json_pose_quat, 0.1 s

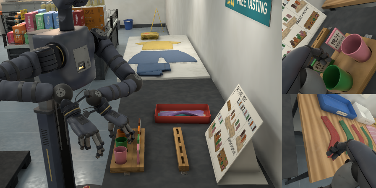R 422 -458 194, 0 -1 -100, 96 -28 0, 73, tips 15 2 125, 24 91 125, 6 91 125, -9 40 66, -21 39 60. L 394 -168 84, 10 11 -99, -99 6 -10, 73, tips 15 -3 124, 24 -91 126, 6 -91 126, -10 -40 66, -21 -39 59. Base. Camera 1020 -1343 785, -38 86 -35, 92 39 -4
{"right": {"position": [0.422, -0.458, 0.194], "rotation": [0.002, 0.801, 0.599, -0.003], "gripper": 0.073, "thumb": [0.015, 0.002, 0.125], "index": [0.024, 0.091, 0.125], "middle": [0.006, 0.091, 0.125], "ring": [-0.009, 0.040, 0.066], "little": [-0.021, 0.039, 0.060]}, "left": {"position": [0.394, -0.168, 0.084], "rotation": [0.076, -0.686, 0.724, 0.004], "gripper": 0.073, "thumb": [0.015, -0.003, 0.124], "index": [0.024, -0.091, 0.126], "middle": [0.006, -0.091, 0.126], "ring": [-0.010, -0.040, 0.066], "little": [-0.021, -0.039, 0.059]}, "base": [0.000, 0.000, 0.000]}

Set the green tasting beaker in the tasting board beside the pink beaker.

{"right": {"gripper": 0.074, "ring": [-0.010, 0.040, 0.066]}, "left": {"position": [0.393, -0.168, 0.105], "gripper": 0.074}}
